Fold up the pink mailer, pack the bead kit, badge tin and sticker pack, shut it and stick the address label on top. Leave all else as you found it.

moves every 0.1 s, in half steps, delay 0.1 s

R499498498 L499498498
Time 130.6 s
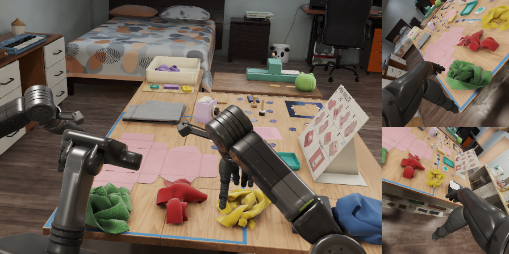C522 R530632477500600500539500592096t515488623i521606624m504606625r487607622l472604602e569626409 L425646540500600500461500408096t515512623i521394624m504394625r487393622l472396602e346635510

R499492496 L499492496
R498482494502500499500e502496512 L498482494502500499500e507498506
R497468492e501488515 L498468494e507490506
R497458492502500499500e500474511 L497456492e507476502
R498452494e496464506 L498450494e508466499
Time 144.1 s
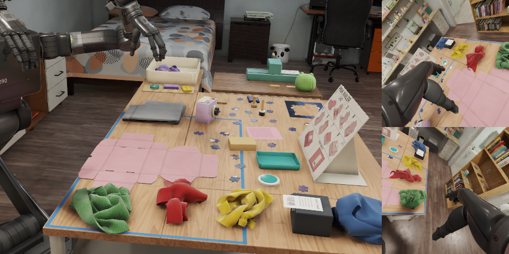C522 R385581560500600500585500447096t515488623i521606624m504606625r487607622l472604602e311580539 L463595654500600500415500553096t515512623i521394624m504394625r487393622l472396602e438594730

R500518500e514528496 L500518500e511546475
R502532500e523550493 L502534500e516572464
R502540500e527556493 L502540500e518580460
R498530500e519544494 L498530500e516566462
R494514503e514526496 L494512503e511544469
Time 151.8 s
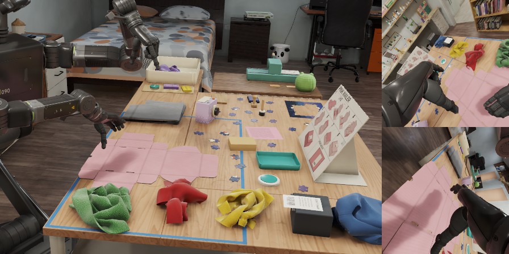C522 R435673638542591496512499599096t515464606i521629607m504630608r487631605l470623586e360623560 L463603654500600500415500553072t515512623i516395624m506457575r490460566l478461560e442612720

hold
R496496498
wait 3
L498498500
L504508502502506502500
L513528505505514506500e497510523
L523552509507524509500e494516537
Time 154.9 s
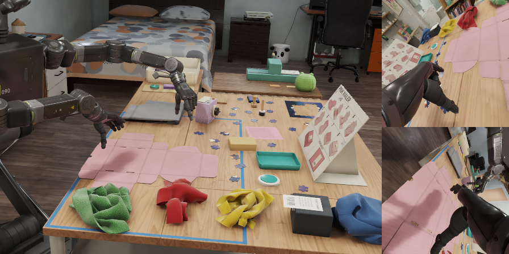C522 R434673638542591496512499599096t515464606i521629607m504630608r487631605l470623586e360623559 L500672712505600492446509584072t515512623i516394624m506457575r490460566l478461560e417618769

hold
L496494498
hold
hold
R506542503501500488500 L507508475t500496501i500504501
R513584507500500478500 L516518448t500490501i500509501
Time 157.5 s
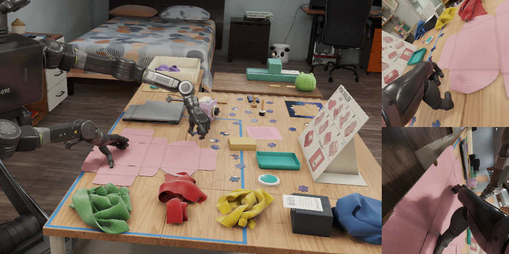C522 R438700654558581495512498599096t510463605i517632605m504630608r487631605l470623586e361647572 L515695702504600493446508584027t516482606i516425607m506457575r490460566l479461560e430632748

Rt517503503i512491506
Ri512491506 L499490494
Rt517503503i513490507 L495462474
L490434451498498498500
Rt517504503i513490507 L486430429498494498500
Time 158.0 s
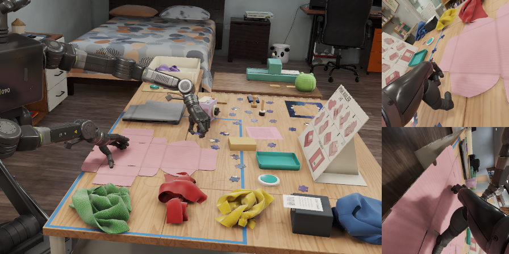C522 R438700654558581495512497599096t512463605i519632606m504630608r487631605l469623586e361646572 L515690699504600493446508584027t516482606i516424607m506457575r490460566l479461560e430631749

Rt517504502i512489507 L486448415498494498500e511478491
Ri512489507 L485468405498494498500e516486478
L486480395496494496500e517494470
Rt517504502i512488507 L483490389496492496500
L483496387495492494500
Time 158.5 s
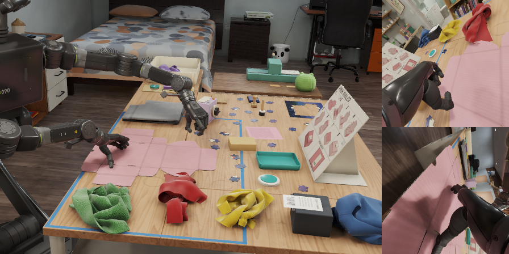C522 R438700654558581496512497599096t513463605i520631606m504630608r487631605l469623585e361646572 L512681675507599491441512580027t516482606i516424607m506457575r490460566l479461560e433627746

Ri513488507 L483498387495492494500
L483498389496492496500
Ri512488507 L483498385496492496500
Rt516504502 L485498389497492494500
Ri512487507 L485498389497492494500e513502422
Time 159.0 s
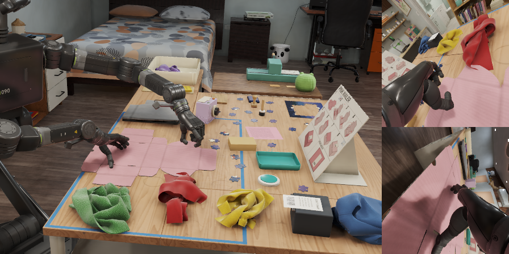C522 R438700654558581496512497599096t513463605i521631606m504630608r487631605l469624585e361646572 L508681645511599488436517575027t516482606i516424607m506457575r490460566l479461560e438629731

Rt515505502 L483498389495492494500e511502418
L483496387495492494500
Rt514505502 L484498395496494496500
L490498433498496498500
L495498474
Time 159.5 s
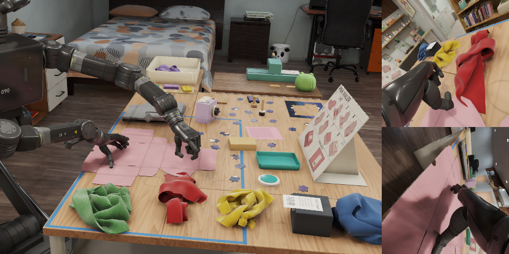C522 R438700654558581496511496599096t513463605i521630606m504630608r487631605l469624585e361646572 L505681617515598485432521570027t516482606i516424607m506457575r490460566l479461560e440630709

hold
hold
Rt514504502i511487507
Ri511487508
Rt513504502 L500500500
L500500502
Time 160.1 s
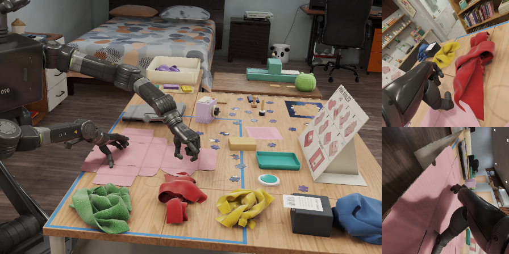C522 R438700654558581496511496599096t513463605i521630607m504630608r487631605l469624585e361646572 L505681616516598485432521570027t516482606i516424607m506457575r490460566l479461560e440630706

hold
L498498500
Rt512504502
hold
L500508498498492500500t500502500i500498500
L503524494496480504500
L505538491497472508500
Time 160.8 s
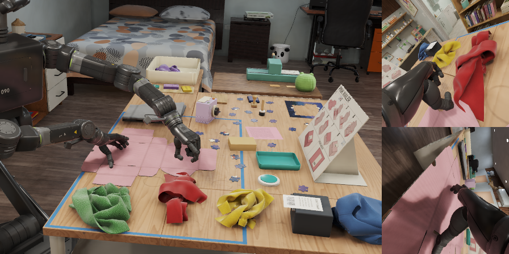C522 R438700654558581497511496599096t513463605i521630607m504630608r487631605l469624585e361646572 L505682616516598485429522567028t516483607i516424607m506457575r490460566l479461560e440631706

L505542491497472508500
L504544496497476506500
R490526497t512504502 L502544496496480504500
L500542496498488502500
L500546498500494500500
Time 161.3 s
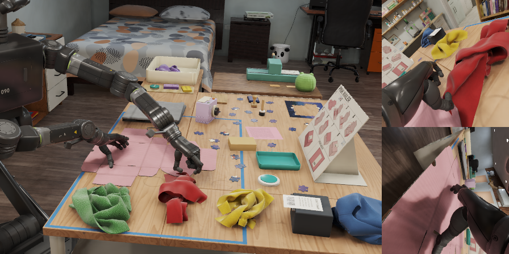C522 R438700654558581497512496599096t513463605i521630607m504630608r487631605l469624585e361646572 L507694614512598485415518550029t516484607i516423607m506457575r490460566l479461560e437637699

L500534500500498500500
Ri511488507 L498520502
hold
Lt500502501
hold
Lt500495500i500505500
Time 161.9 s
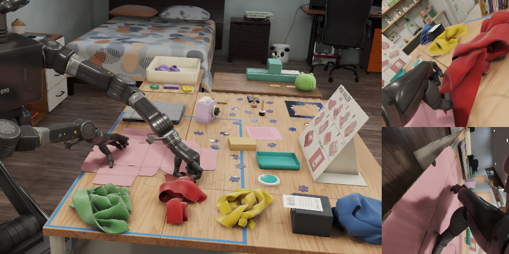C522 R438700654558581497512496599096t512463605i521630607m504630608r487631605l469624585e361646572 L507698614512598485414518548028t516483606i516423607m506457575r490460566l479461560e436639696

hold
Lt501495500
Li501505500
Li501505500
hold
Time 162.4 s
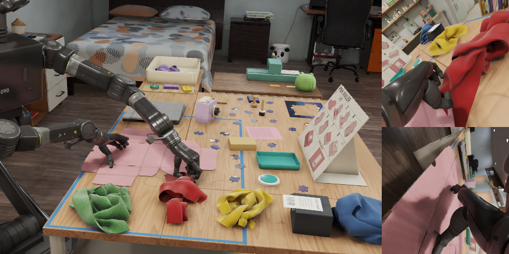C522 R438700654558581497512496599096t512463605i521630607m504630608r487631605l469624585e361646572 L506699614512598485414518548022t516480606i517429607m506457575r490460566l479461560e436640696

Lt500502500i500505500
Rt512503502 Li500505500
hold
Li501505500
Li501505500
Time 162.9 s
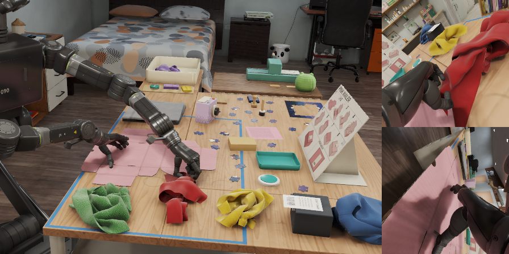C522 R438700654558581497512496599096t512463605i521629607m504630608r487631605l469624585e361646572 L507699614512598485414517549020t516481606i518436608m506457575r490460566l479461560e436639696

Ri511489506
Li500505500
Li500505500
Li500505500
Li501505500
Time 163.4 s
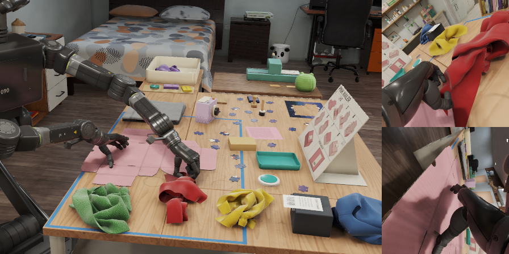C522 R438700654558581497512496599096t512463605i521629607m504630608r487631605l469624585e361646572 L507699614512598485414518549016t516481606i518443608m506457575r490460566l479461560e436640696

Li501505500
Li501505500
Li500505499
Rt511504502 Li500505499
Lt500497500i500503498m500500499r500500499l500500499
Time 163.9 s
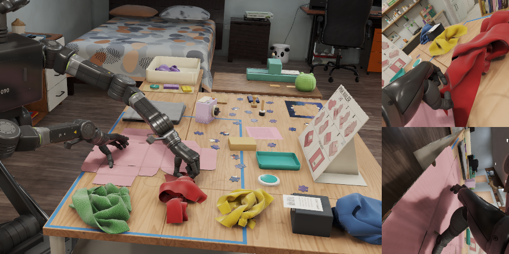C522 R438700654558581497512496599096t512463605i521629607m504630608r487631605l469624585e361646572 L507699614512598485414518549013t516481606i519450608m506457575r490460566l479461560e436640696

Ri510489506 Lt500493499i501505496m500500497r500500497l500500497
Lt501489498i502507494l501500497
Lt501489498i502507495m500500497r500500497
Rt512503502 Lt500491498i501506497m500500497r500500497l501499498
Ri510489507 Lt500493499m500500497l501500498
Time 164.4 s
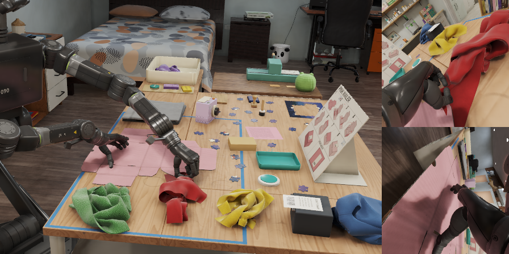C522 R438700654558581497512496599096t512463605i521630607m504630608r487631605l469624585e361647572 L506699614512598486414517548000t518472605i521456604m506457571r490460563l479461557e436640696

Lt500493498m500500497r500500497l500500498
Lm500500497r500500497l500500498
Lt500494496m500500497l500500498
Rt513503502i511490506 Lt500494496m500500497r500499497l500499498
Lm500500497l500499498
L501506490t500494496m500499498
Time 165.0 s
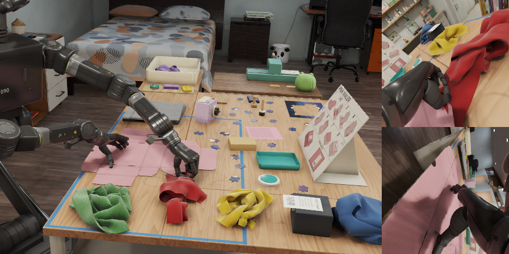C522 R438700654558581497512496599096t512463605i521629607m504630608r487631605l469624585e361647572 L506699614512598485414518548000t518468607i520453606m506457565r490459558l478460553e436640697

L501504476m500499498r500499499l500499498
L502504462
L501502454m500499499r500499499
Ri511491506 L501500452r499499499
Rt511504502 L501496458t501495496
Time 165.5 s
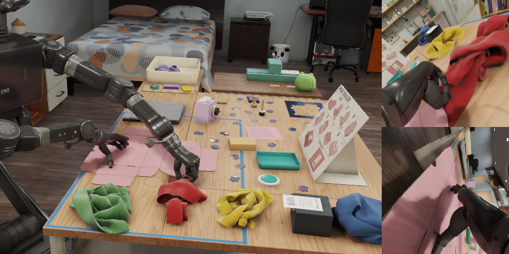C522 R438700654558581496512496599096t513463605i521629607m504630608r487631605l469624585e361647572 L507699607512598485414518548000t518466607i520452607m506455563r490458556l478459551e434639689

L499496470r500499499
L498496480i502509494
Rt509504503
Rt508504503i511492505
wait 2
R492526499t508504503i512492504 L499494492
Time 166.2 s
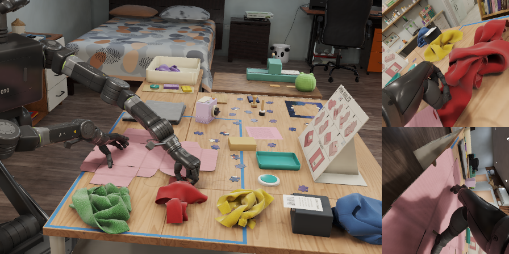C522 R438699654558581496513496599096t515462605i521629608m504630608r487631605l469624585e361647572 L507699603512598486414518548000t518466607i520452607m506455563r490457556l478458550e431638680

R492524499t507504503e502512498 Le511500507
Re505520493 Le522508520
Rt507505503i512493504e509530489 Le527518527
Rt507505503e509532489 Le527522525
Re509532489 Le525524523
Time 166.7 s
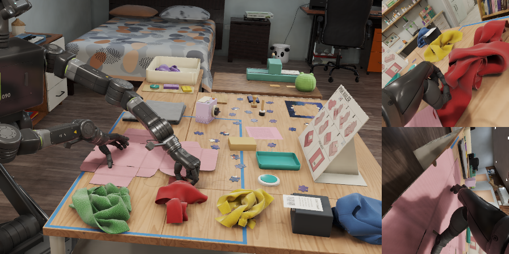C522 R438699654558582495513496599096t514463605i521629607m504630608r487631605l469624585e362650571 L507699602512598485414518548000t518466607i520452607m506455563r490457556l478458550e435640684

R492526499t506505503e509530491 L498496496e520520518
Re505524493 L498498496e515516510
R492526499i512493504
hold
hold
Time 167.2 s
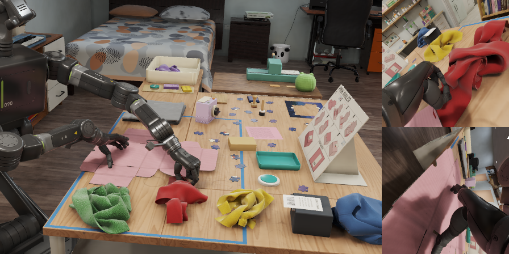C522 R438700654558582495514496599096t514463605i521629607m504630608r487631605l469624585e364655568 L507699602512598485414518548000t518466607i520452607m506455563r490457556l478458550e440645688

Ri512494504 L498498496
hold
Ri513494505
R488538499 L497496492
R486552498t507505503 L499496490
R486556498 L499496490
Rt511505504i516494504
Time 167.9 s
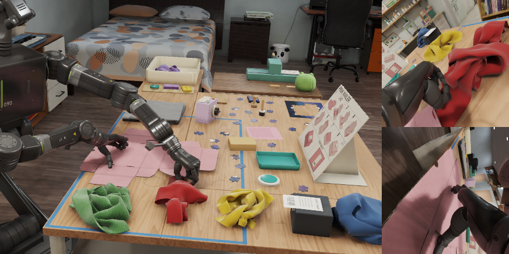C522 R437700653559581496514496599096t509463604i517630607m504630608r487631605l469624585e364656568 L507699602513598486414518548000t518466607i520452607m506455563r490457556l478458550e439645687

Rt514504504
R502500500500500500500t516505504i518493504l500501499 L502502500500500500500
Rt517505504
Ri515492504
Ri511493503
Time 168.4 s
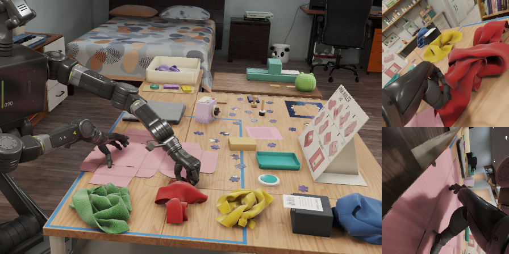C522 R438699653559581495515495599096t516464606i527629608m504630608r487631605l469625584e363656568 L508700601512598485414518548000t518466606i520452607m506455563r490457556l478458550e439645687

Rt508504502i508493504
Rt507503502i506494504
Rt506503502i505494504
R492518501t505503502i504494504
R494522501t505503502i503494503
R494526499t504503502i505495503
R496530498i504495503
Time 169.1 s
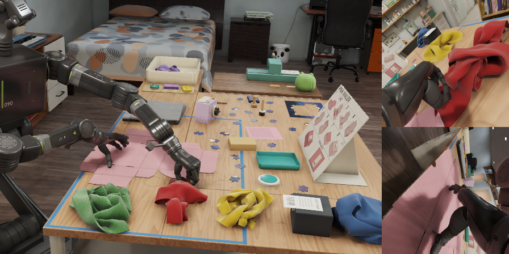C522 R438699654559580496514494599096t516463606i526628608m504630608r487631605l469625584e363656568 L507699602513598486414518548000t518466607i520452607m506455563r490457556l478458550e439645688

R496530498t505504502i504496503 L502500500
R498530498i503496503 L506500495
L509498493
Ri504496503 L509498491
Ri504496503 L511498491
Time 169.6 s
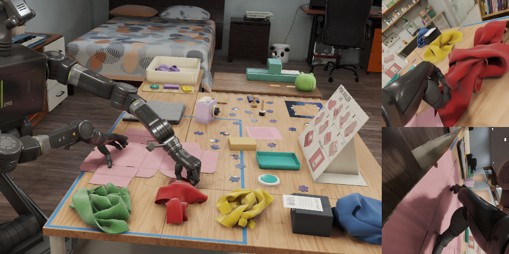C522 R437699654560580496513494599096t512463605i522629608m504630608r487631605l469625584e363657568 L508699601513598486414518548000t518466607i520452607m506455563r490457556l478458550e439645685

Rt508504503 L511498491
R500526498t509504503 L511496491
L511498491
Rt510504503 L509498491
hold
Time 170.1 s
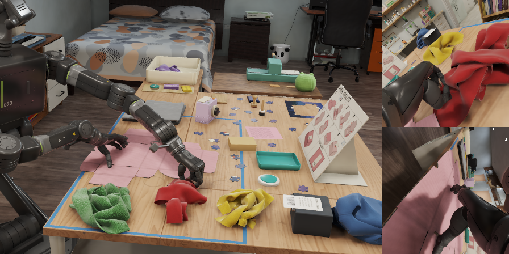C522 R437700654560580496513495599096t512463605i521629608m504630608r487631605l469625584e363657568 L511699598512598486414518548000t518466607i520452607m506455563r490457556l478458550e437644679

Ri504496503
Rt511504503
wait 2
Rt511504503
L502500502
L502500504
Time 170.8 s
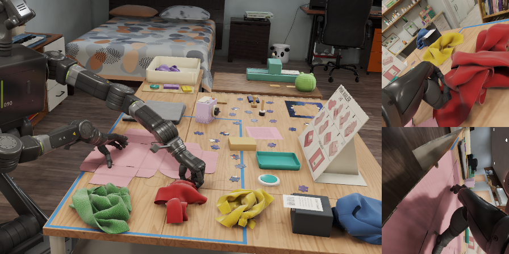C522 R437700654560580496513495599096t513463605i521629607m504630608r487631605l469625584e363656568 L512699598513598486414518548000t518466607i520452607m506455563r490457556l478458550e436644678

hold
Ri505496502
hold
hold
R500528498t511505503 L508500497499498494500
R500530498 L513498494499498488500
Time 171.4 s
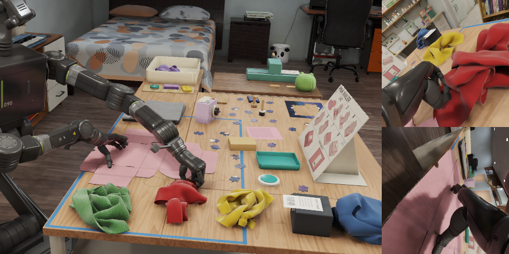C522 R437700654560580495513496599096t513463605i521629606m504630608r487631605l469625584e363656568 L512699598513598486414518548000t518466607i520452607m506455563r490457556l478458550e436644678

Ri505495504 L515498490498498486500
R500530496 L515498492498498486500
L509500495
hold
Rt512505504i506495505
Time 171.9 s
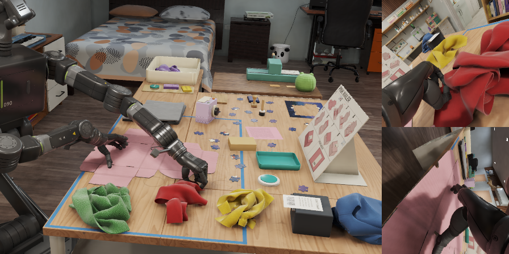C522 R437700654560580495513496599096t513463605i520630606m504630608r487631605l469625584e363656568 L516699596523596485416527547000t518466607i520452607m506455563r490457556l478458550e435644674

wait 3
Lt500496496i501506495m500500501r500500501l500500501
Ri507494504 Lt499504500i499492500m500500502r500501504l501502502
Rt512506504 Lt498511500i497478501m500500506r500502508l501502504
Lt498514501i496476501m500502509r500502505l501502505
Lt499514501i497479500l500501504
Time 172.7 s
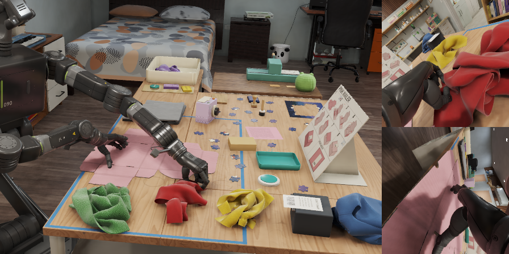C522 R437700654560580496513496599096t512463605i521630607m504630608r487631605l469625584e363656568 L516698596523596485416527547009t517472606i518439608m506455567r490459561l479460553e435644674

Lt499512500i499490500m500500505r500500502
Lt499509499m500500503l500500502
Ri507493504 Lt500507499
Lt500504499r500500502l501500502
L500502502
Rt513506504 Li500501500r500501502l500500502
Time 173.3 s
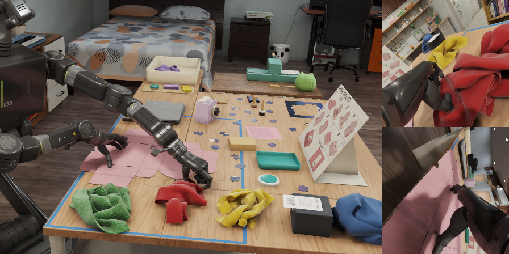C522 R437700654560580496513496599096t512463605i521630607m504630608r487631605l469625584e363656568 L516698596523596485416527547029t516485607i516425608m506457574r490459564l479461558e435644674

Ri507493505 Lt500497499i500503499m500500499r499500500l500499500
Lt501494499i501506498m500500497r500500497l500499498
Lt501493499
L502502502m500500497r500500497l501500497
Ri507493506 Li500501501m500500497r500500497
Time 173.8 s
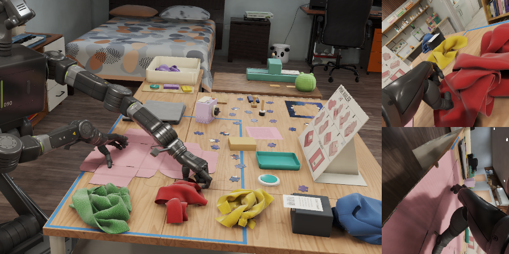C522 R437700654560580495513496599096t513463605i521630607m504630608r487631605l469625584e363656568 L516698596523596485416527547023t516481606i517430606m506457572r490459563l479460557e435644674

Rt512507505i507492506 Lt500499500m500500497l500500498
Lm500500497r500499498
Lt500499500i500501501m500500499r500499500
Ri508492505 L500484502m500500501l500500501
L500456504m500500502r500500502
L504436514500502498500i500501500m500500503r500501502l500500502
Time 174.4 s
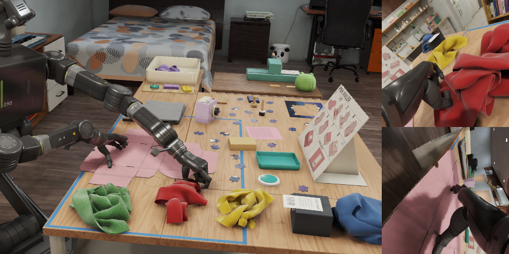C522 R437700654560580496513495599096t513463605i521630607m504630608r487631605l469625584e363656568 L515697596522596485416527547019t516478606i517431608m506457568r490459561l479460555e435644675

L501438530500504500500t500501500i499496500m500500505r500500502
L502454550502508502500t500505500i499493500r500500502l500500502e528478571
L502470568502510504500i499493500r500500502
Ri507492505 L503482584504514504500r500500502l500500502
L503492596505516506500r500500502
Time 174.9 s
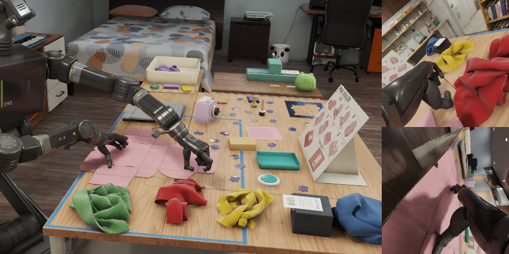C522 R437700654560580496513495599096t513463605i521630607m504630608r487631605l469625584e363656568 L516684605522597486418526551025t517481606i516426608m506457574r490459564l478460558e442638691

Rt512508505 L501498602505516506500
L502500608505516506500
L502500610505518506500l501501501e497490599
L502498608505518506500e494488589
L504498604505516506500e487490582
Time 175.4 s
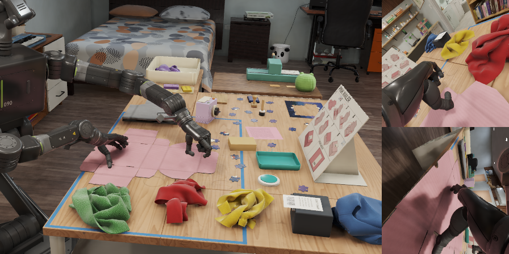C522 R437700654560580496513495599096t513463605i521630607m504630608r487631605l469625584e363656568 L516683632516598487425521563027t517482606i516424608m506457574r490459566l478461559e444637717

L504500604505516506500e484494574
L504500604504516504500e482494570
L502500606505516506500
R500532496i506491505 L502500606505518506500
Ri506491506 L502500604505518506500
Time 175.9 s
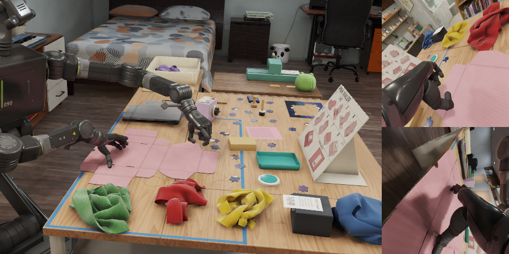C522 R437700654560580496513495599096t513463605i521630607m504630608r487631605l469625584e363657568 L516683660511599489435515574027t517482606i516424608m506457574r490459566l479461560e439635737

Rt512508506 L504502604504516504500
L505506598504516504500
L504514592504514504500
Rt512509506 L505524582504512504500
L506538568502510504500
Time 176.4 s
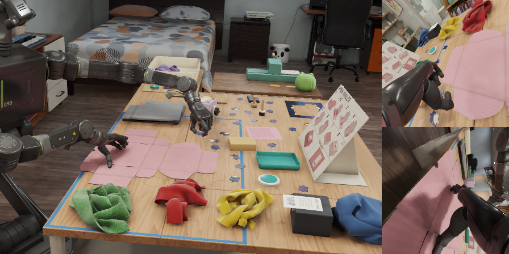C522 R437700654560580496513495599096t513463605i521629607m504630608r487631605l469625584e363656568 L517684686506599491446511583027t517482606i516424608m506457574r490459566l479461560e435636747

Rt511509506 L508556551502506502500
L508552531
L506530513
hold
hold
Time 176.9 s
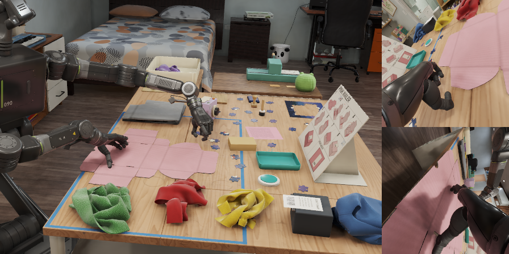C522 R437700654560580496513495599096t513463605i521629607m504630608r487631605l469625584e363656568 L518695699505600493450509586027t517482606i516424608m506457574r490459566l479461560e434640747

L500498498
L501510494
L506530485500502502500e509508477
L505536477
R500532496t511510506 L504520477
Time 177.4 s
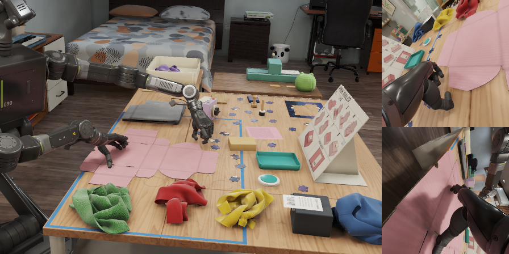C522 R437700654560580496513495599096t513463605i521629607m504630608r487631605l469625584e363656568 L519699697504600493450508586027t517482606i516424608m506457574r490459566l479461560e435641745

L498502484
L499490492
L500488502
L501494508
L501504510
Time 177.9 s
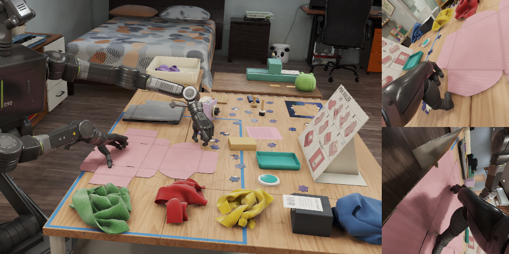C522 R437700654560580496513495599096t513463605i521630607m504630608r487631605l469625584e363657568 L519698694504600493450508586027t516482606i516424608m506457574r490459566l479461560e435641743

L503512506
L500510496
L499506488
L498498486492500501500
Rt512509506 L499490492478500502500
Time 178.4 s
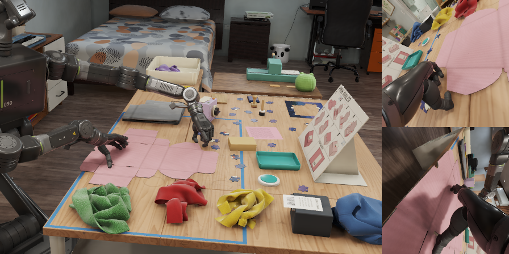C522 R437700654560580496513496599096t513463605i521630607m504630608r487631605l469625584e363657568 L519700694504600492450509586027t516482606i516424608m506457574r490459566l479461560e435642743

L502484498468500506500
L502480500464500506500
L500476498464500504500t500499500
L498472498466498504500
Ri507490506 L494466499470498505500t501499500
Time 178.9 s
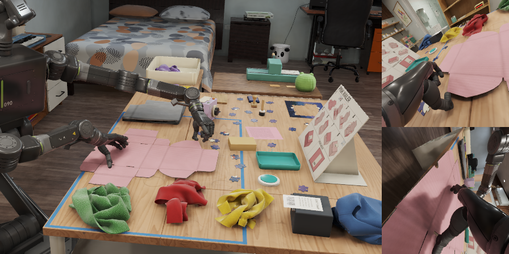C522 R437700654560580496513496599096t513463605i521630607m504630608r487631605l469625584e363657568 L518695693501594465450531581027t515483607i516424608m506457574r490459566l479461560e434645743

L490458497475498507500
L485452494479496506500t503499500
L483448496483496506500t501500500e482486538
L479446496489494505500
L477446493492494505500
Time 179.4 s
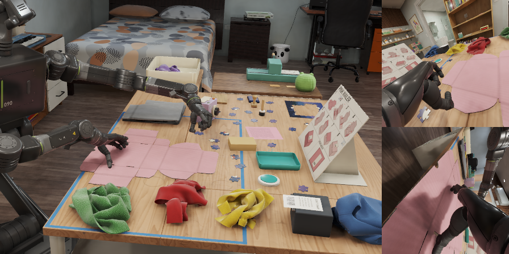C522 R437700654560580495514496599096t513463605i521630607m504630608r487631605l469625584e363657568 L515683692497584446445544571026t517482607i516424608m506457574r490459566l479461560e431645748

L479458490496494502500
L489478493
Rt512510506
hold
L502500500
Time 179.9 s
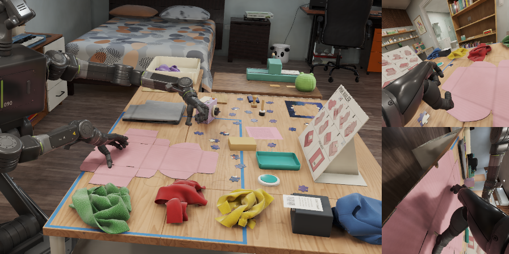C522 R437700654560580495513496599096t513463605i521629607m504630608r487631605l469625584e363657568 L512676691498583445442544569026t517482607i516424608m506457574r490459566l479461560e428641756

hold
hold
L502500498
Ri507490507
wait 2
L519530512512494503500
L537560524525490503500
L537574524528486503500
